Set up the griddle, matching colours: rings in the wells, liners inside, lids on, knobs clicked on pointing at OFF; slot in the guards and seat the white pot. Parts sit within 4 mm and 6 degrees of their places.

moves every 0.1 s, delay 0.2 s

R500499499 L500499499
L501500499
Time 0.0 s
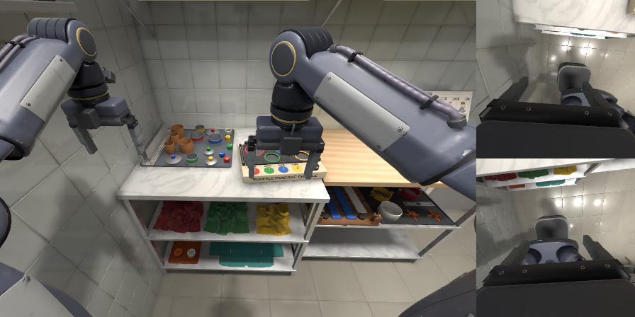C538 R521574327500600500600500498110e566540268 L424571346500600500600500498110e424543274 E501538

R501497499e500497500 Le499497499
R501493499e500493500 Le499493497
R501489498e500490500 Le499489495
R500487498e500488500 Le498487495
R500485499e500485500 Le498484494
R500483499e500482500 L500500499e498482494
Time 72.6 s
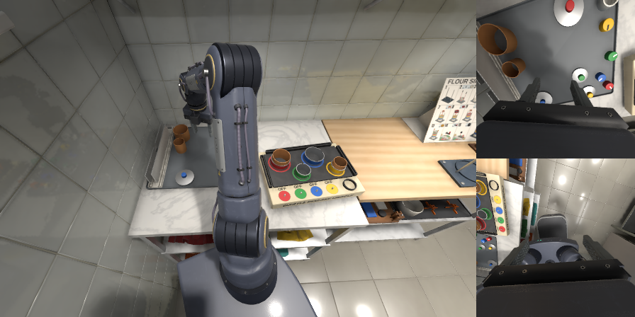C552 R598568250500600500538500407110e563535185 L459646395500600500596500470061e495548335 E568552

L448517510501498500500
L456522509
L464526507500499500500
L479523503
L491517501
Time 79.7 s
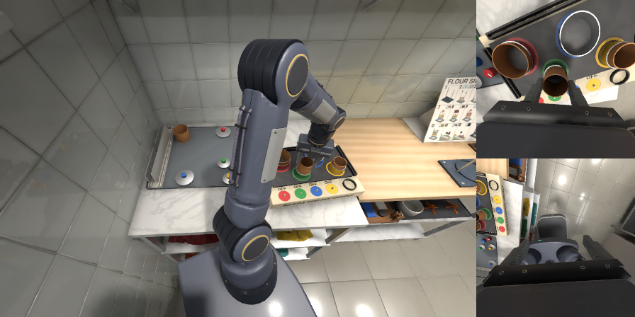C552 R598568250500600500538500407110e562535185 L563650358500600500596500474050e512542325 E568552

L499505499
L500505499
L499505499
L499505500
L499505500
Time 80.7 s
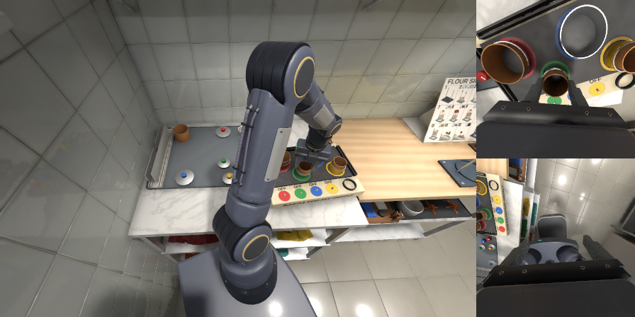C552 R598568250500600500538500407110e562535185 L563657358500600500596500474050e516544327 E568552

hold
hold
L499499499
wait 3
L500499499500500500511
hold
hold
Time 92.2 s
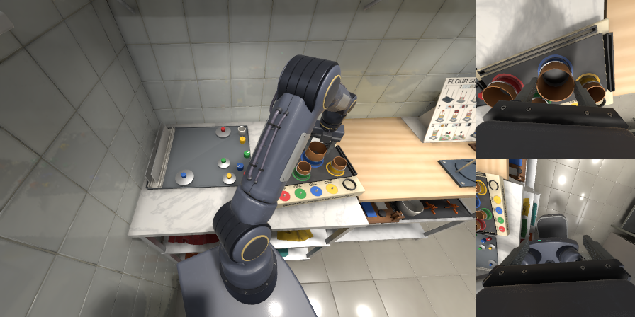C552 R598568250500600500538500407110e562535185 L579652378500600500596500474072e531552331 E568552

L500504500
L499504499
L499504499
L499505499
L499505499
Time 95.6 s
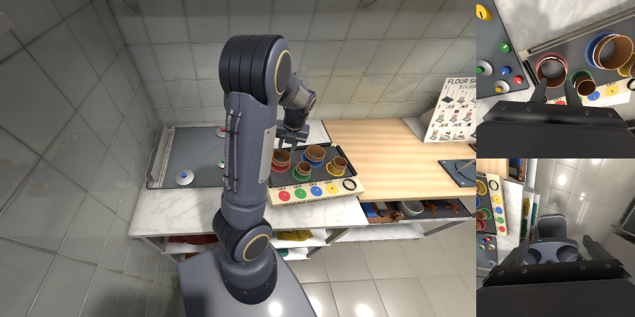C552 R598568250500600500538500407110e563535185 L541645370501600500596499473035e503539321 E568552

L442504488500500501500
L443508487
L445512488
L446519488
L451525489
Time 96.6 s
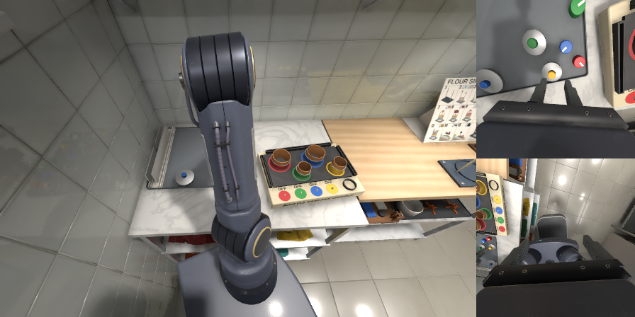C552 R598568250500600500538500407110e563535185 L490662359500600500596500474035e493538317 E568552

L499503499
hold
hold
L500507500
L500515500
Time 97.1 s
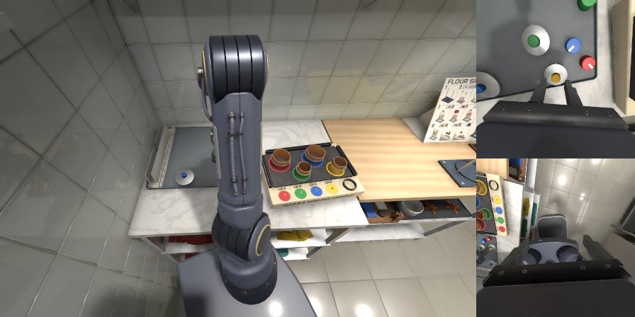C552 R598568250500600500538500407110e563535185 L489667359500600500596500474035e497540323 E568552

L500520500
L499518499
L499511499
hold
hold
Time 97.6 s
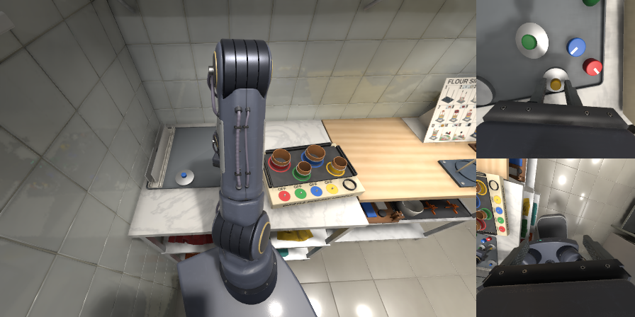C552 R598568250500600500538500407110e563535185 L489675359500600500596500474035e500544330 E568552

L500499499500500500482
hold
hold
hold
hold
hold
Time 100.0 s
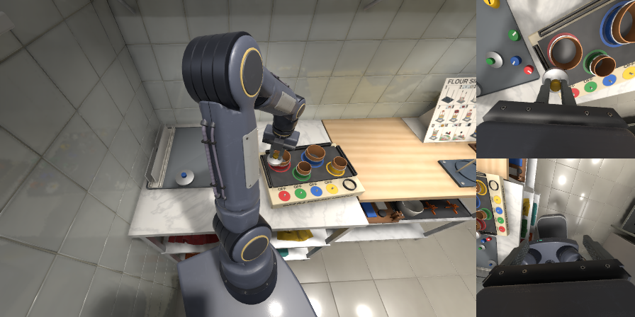C552 R598568250500600500538500407110e563535185 L536643361499600500594501465020e493537314 E568552

L556499501500503500500
L555499501500503500500
L556500501500504499500
L555501502500503499500
L554501502501503499500
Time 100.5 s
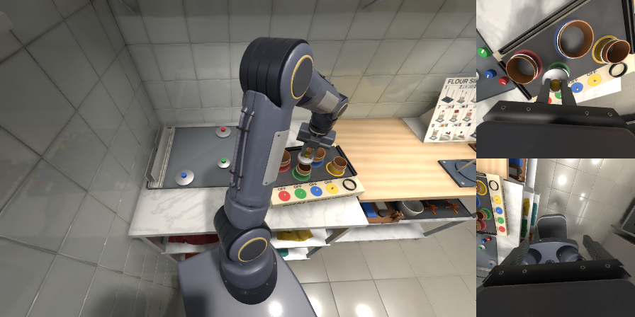C552 R598568250500600500538500407110e562535185 L562643363499600499592501460020e513540322 E568552

L555502501501503499500
L550503501500502500500
L544504501500502500500
L530505500
L518505500
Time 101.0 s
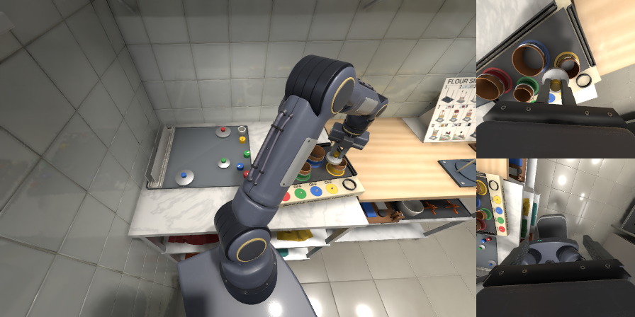C552 R598568250500600500538500407110e562535185 L591645364499600500589501455020e533549326 E568552

L506503500
L501500500
hold
hold
hold
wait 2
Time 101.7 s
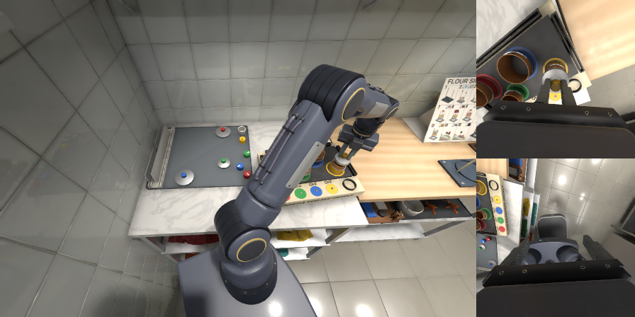C552 R598568250500600500538500407110e562535185 L600647364499600500589500454020e540554326 E568552

L498499500
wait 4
L500501499
L499504499
L499505499
L499505499
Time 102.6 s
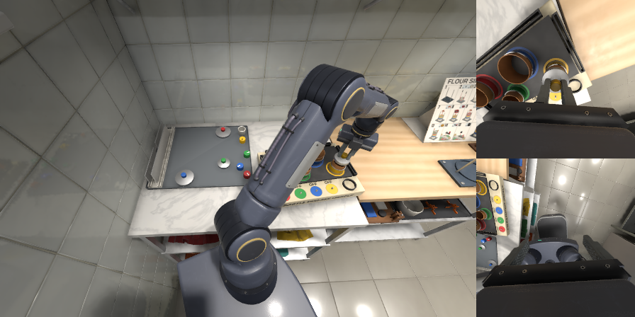C552 R598568250500600500538500407110e562535185 L599647365499600500589500454020e540554327 E568552

L500505499
L499505499
L499505499
L499505499
L499505499
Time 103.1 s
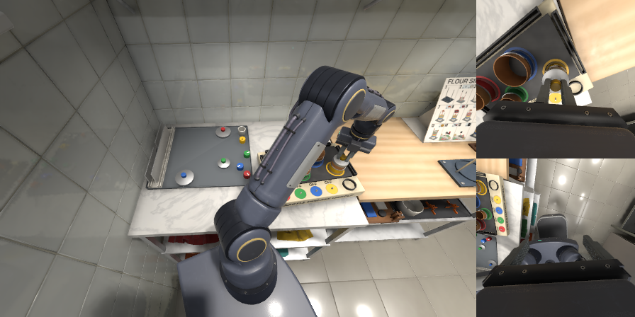C552 R598568250500600500538500407110e562535185 L599650364499600500589500454020e541555327 E568552

L499503499
hold
hold
L499500499500500500511
hold
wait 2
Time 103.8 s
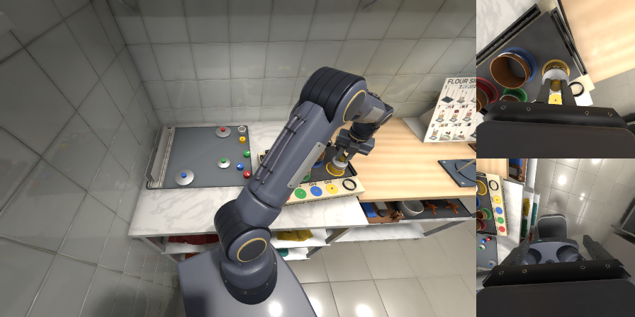C552 R598568250500600500538500407110e562535185 L599652364500600500589500454020e542555327 E568552

hold
hold
L500497500
L499490500
L497480500500500500504
L492469500
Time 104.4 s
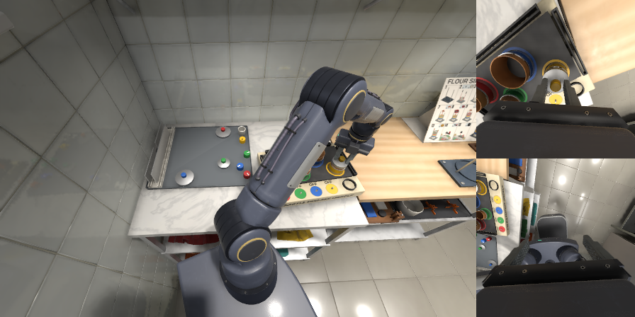C552 R598568250500600500538500407110e562535185 L599652364499600500589500454031e542555327 E568552

L482467501
L464476504
L449489506
L442496507
L442499506
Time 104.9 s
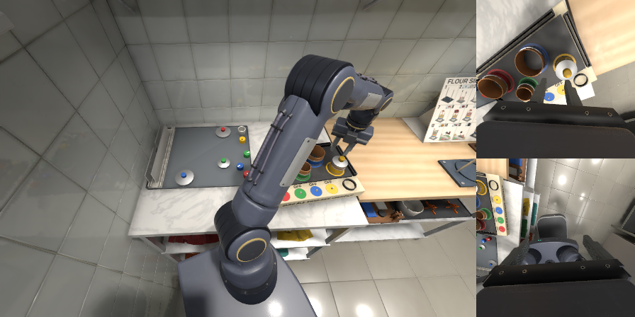C552 R598568250500600500538500407110e562535185 L592640365500600500589500454035e533549325 E568552

L444499507
L443499507
L444499507
L443500507
L444499506
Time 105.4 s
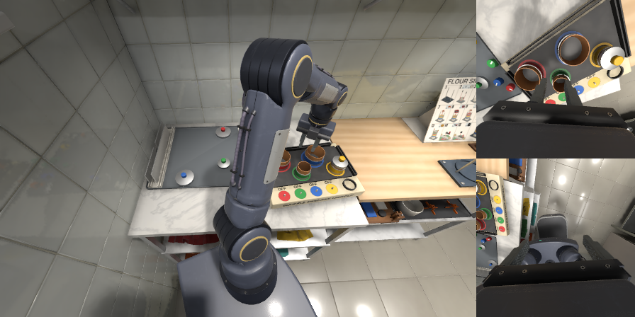C552 R598568250500600500538500407110e562535185 L560639370500600500589500454035e513541323 E568552

L444499506
L444500507
L443502507
L445503506
L445505506
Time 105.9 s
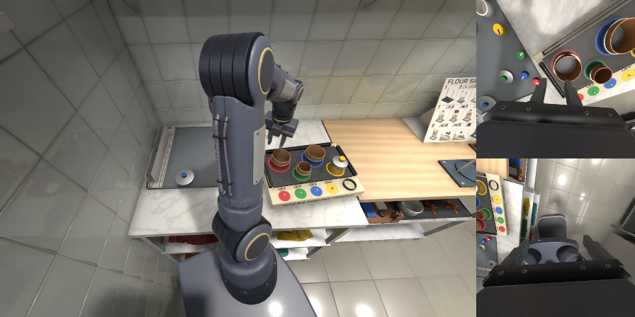C552 R598568250500600500538500407110e563535185 L531640373500600500589500454035e498538318 E568552

L443508507
L444512507
L446516506501500500500
L449521506
L454528505
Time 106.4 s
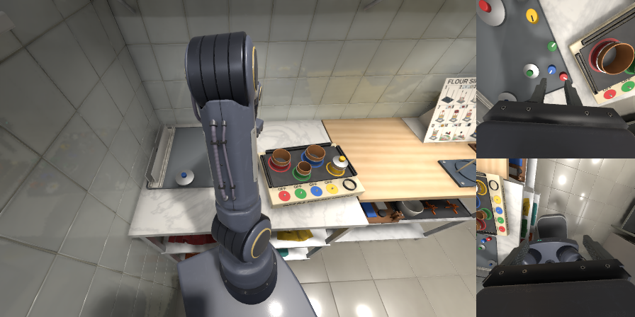C552 R598568250500600500538500407110e563535185 L503644377500600500589500454035e493537316 E568552

L460535505500500500500
L471540503
L482537502
L492527500
L497515499
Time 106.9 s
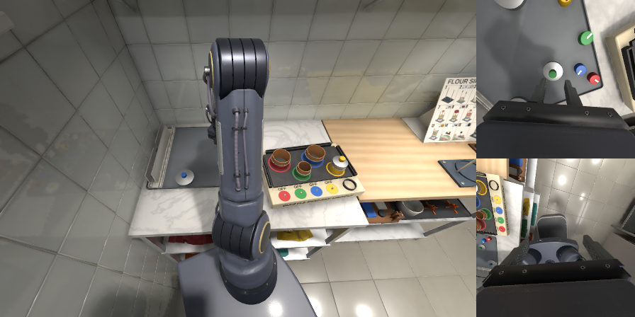C552 R598568250500600500538500407110e563535185 L483661380500600500589500454035e498543328 E568552

L499506498
hold
hold
hold
hold
L501499499
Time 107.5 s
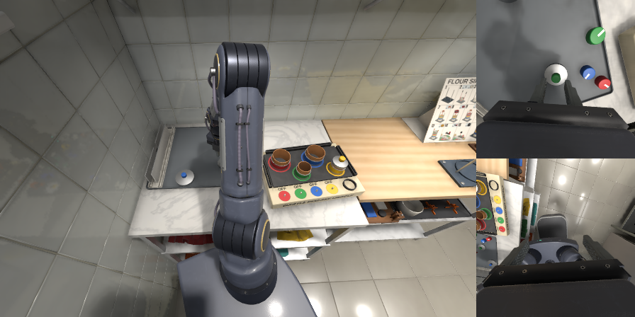C552 R598568250500600500538500407110e563535185 L482667380500600500589500454035e499547335 E568552

hold
hold
hold
L499507499
L499515499
L500520499
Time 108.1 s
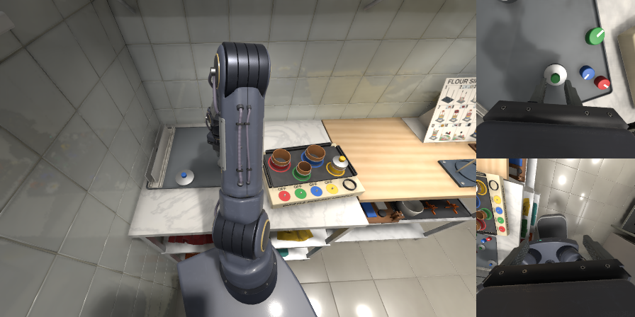C552 R598568250500600500538500407110e563535185 L482667380500600500589500454035e500547335 E568552

L500518499
L500511499
hold
hold
L499498499500500500482
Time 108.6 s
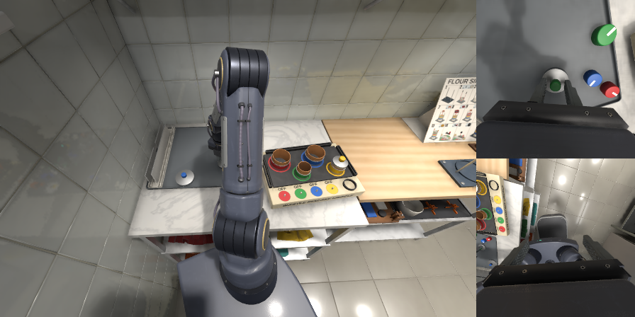C552 R598568250500600500538500407110e563535185 L482676380500600500589500454035e500552340 E568552

hold
hold
hold
hold
hold
hold
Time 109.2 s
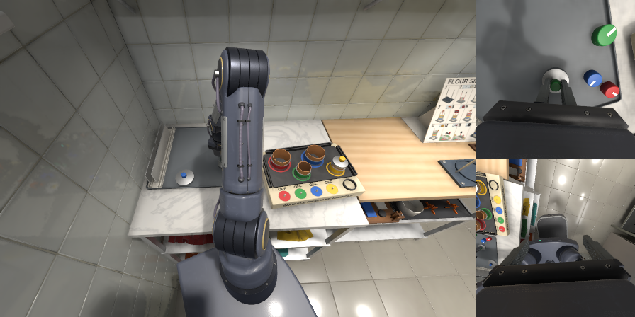C552 R598568250500600500538500407110e563535185 L482676380500600500589500454021e500552341 E568552

hold
L500493499
L500484499
L502471498
L506461497
L515453495
L523453492
L532460490
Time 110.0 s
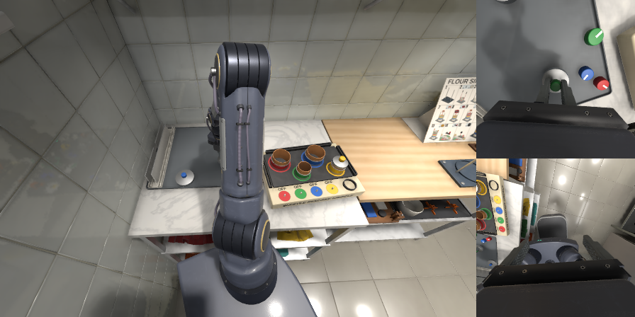C552 R598568250500600500538500407110e563535185 L483665380500600500589500454020e499546333 E568552

L540467488
L547475486
L550481485
L553488485
L553493485
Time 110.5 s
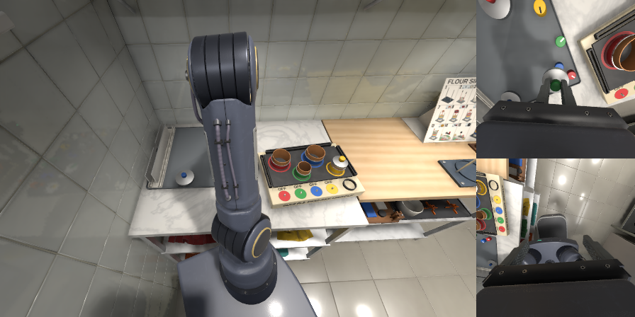C552 R598568250500600500538500407110e563535185 L500646375500600500589500454020e493537316 E568552

L553496484
L552498484
L553500484
L553500485
L553501485
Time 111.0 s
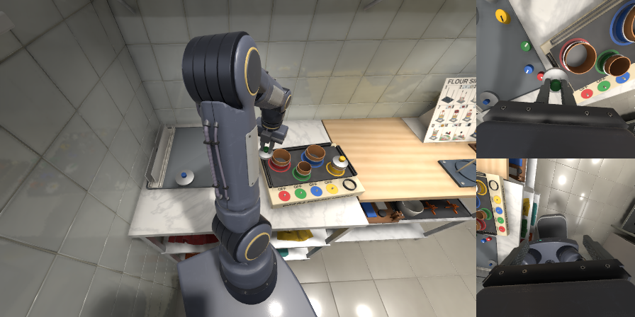C552 R598568250500600500538500407110e563535185 L525643369500600500589500454020e494537315 E568552

L551502485
L548503485
L540504488
L529505491
L517506494
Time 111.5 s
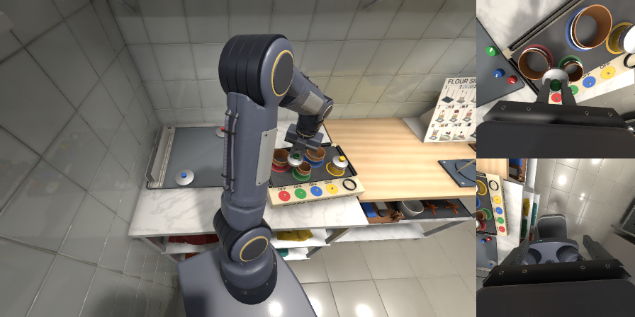C552 R598568250500600500538500407110e562535185 L555644361500600500589500454020e506539320 E568552

L506504497
hold
hold
hold
hold
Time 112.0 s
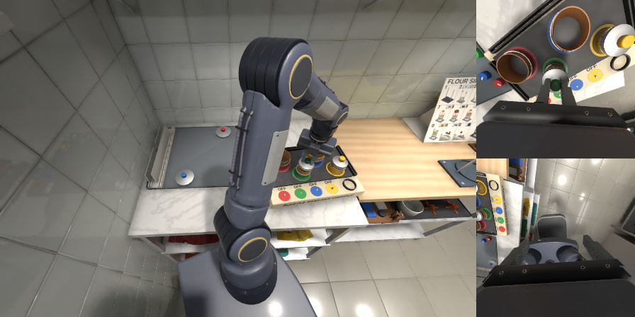C552 R598568250500600500538500407110e562535185 L563647358500600500589500454020e512540322 E568552

hold
L499499500
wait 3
L499500499
L499503499
L499505499
L499505499
L499505499
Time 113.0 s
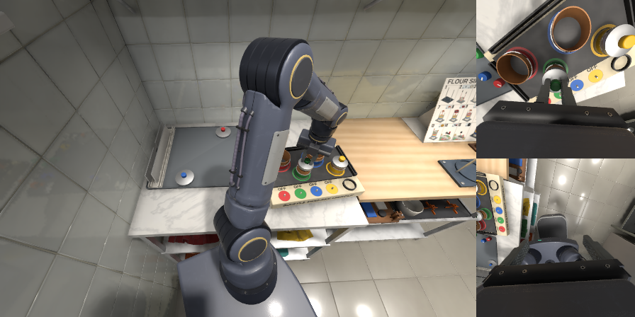C552 R598568250500600500538500407110e562535185 L563647359500600500589500454020e513540322 E568552

L499505499
L499505499
L499505499
L500505499
L500504499
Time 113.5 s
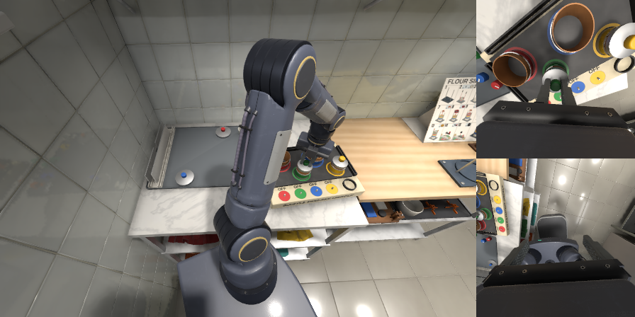C552 R598568250500600500538500407110e562535185 L563651358500600500589500454020e514541323 E568552

hold
L499500499
hold
hold
L499501499500500500511
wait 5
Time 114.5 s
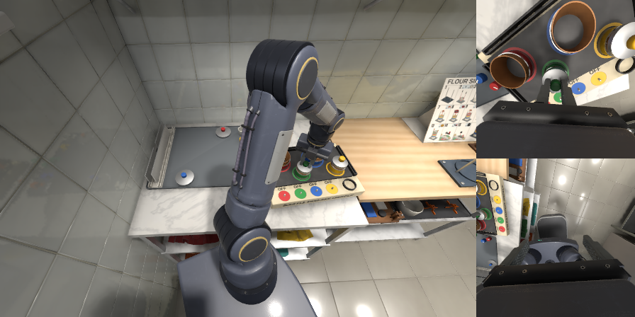C552 R598568250500600500538500407110e562535185 L563652359500600500589500454020e515542323 E568552

L499495499
L499488499
L498479501500500500504
L493469505
L484467512
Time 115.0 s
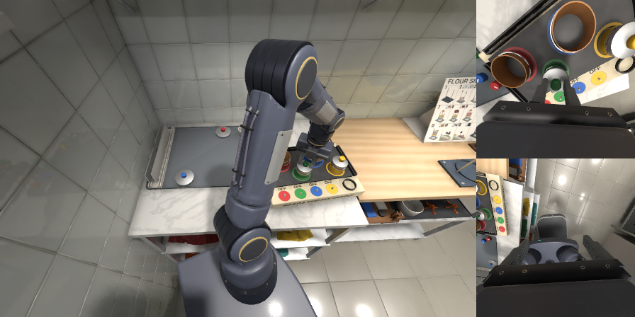C552 R598568250500600500538500407110e562535185 L563651358500600500589500454031e514541323 E568552

L470477524
L459491533500499500500
L455498538500498500500
L455499538
L455499538501498500500
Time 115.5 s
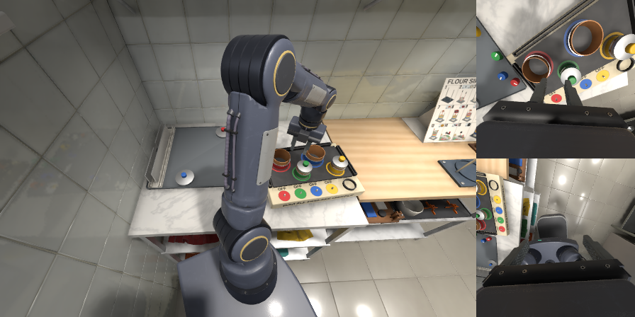C552 R598568250500600500538500407110e563535185 L552639368500600500589500455035e505539321 E568552

L456499536
L455499536500498500500
L455499536
L455500537501498501500
L456501537
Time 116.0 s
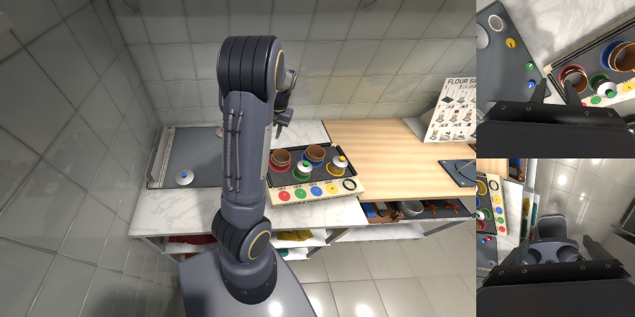C552 R598568250500600500538500407110e563535185 L529639387501600500590499457035e503541325 E568552

L455502536501498500500
L454504537
L456507536500498500500
L457511536
L458515535
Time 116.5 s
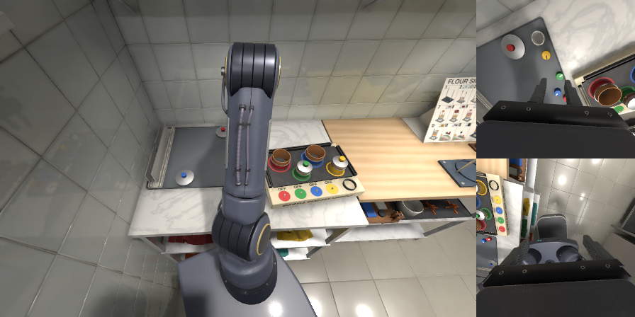C552 R598568250500600500538500407110e563535185 L508640405500600500592500460035e504548336 E568552

L459521533501499500500
L463529530501498500500
L468537525501498500500
L478541518
L487537510501499501500
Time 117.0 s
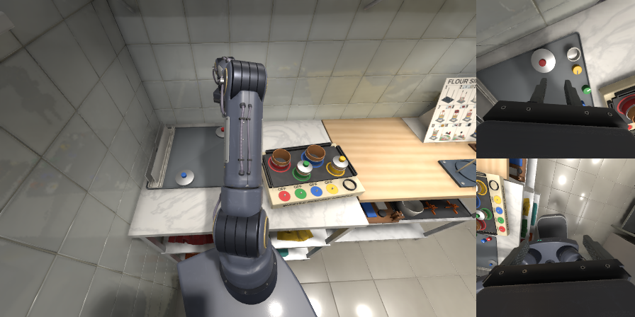C552 R598568250500600500538500407110e563535185 L485650425500600499593500462035e501565353 E568552

L494528504
L498517501
hold
hold
hold
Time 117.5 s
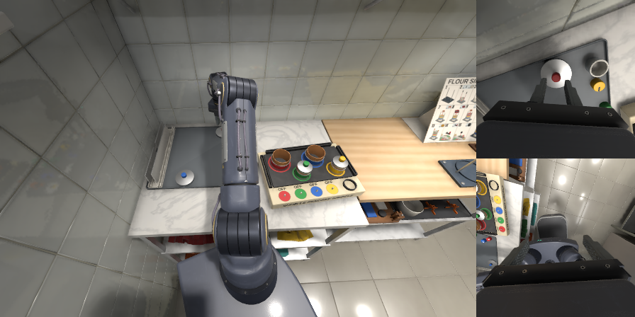C552 R598568249500600500538500407110e563535184 L478667430500600500593500464035e498578360 E568552

hold
hold
hold
L500498498
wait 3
L500508499
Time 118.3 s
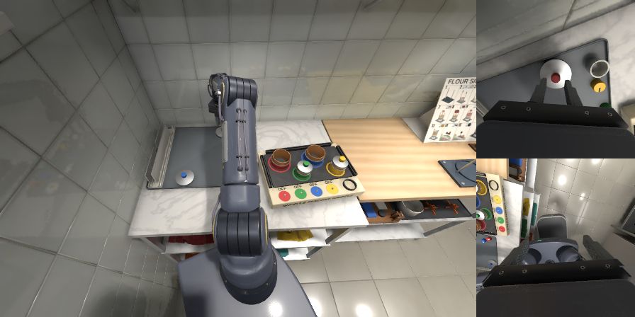C552 R598568250500600500538500407110e563535184 L478667430499600500593501464035e498577360 E568552

L500516499
L500520499
L499517500
L499511499
hold
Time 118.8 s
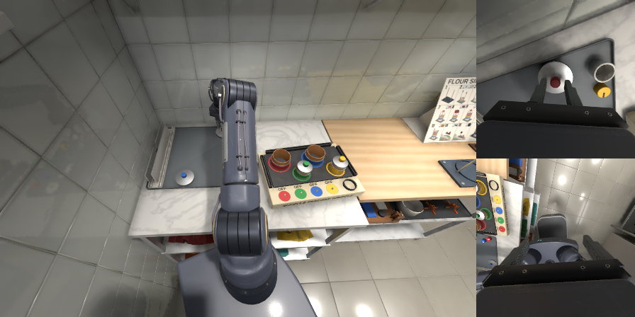C552 R598568250500600500538500407110e563535184 L479673430499600500593500464035e498580362 E568552

hold
L499499499500500499482
hold
hold
hold
